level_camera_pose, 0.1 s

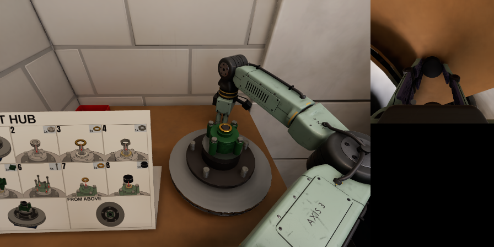R 148 458 523, 0 100 0, 45 0 89, 45. Base. Camera 488, 0 64 76, 100 0 0
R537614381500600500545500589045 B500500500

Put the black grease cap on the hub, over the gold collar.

R537612381500600500545500589032
